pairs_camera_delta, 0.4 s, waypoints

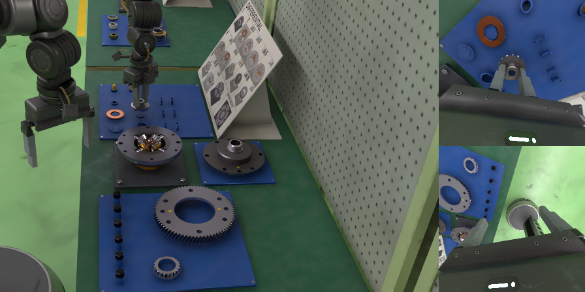R -312 8 1166, -9 83 55, -75 31 -59, 110. L -249 -143 1865, -9 83 55, 58 -41 71, 28. Base. Camera 987, 9 -83 -55

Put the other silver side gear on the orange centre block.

R: position x=-1 y=+0 z=+0 rotation rx=+0.0 ry=+0.0 rz=+0.0 | L: position x=+15 y=-47 z=-74 rotation rx=+0.0 ry=+0.0 rz=+0.0 grip=-6 | base forward=+0 left=+0 turn_left=+0.0
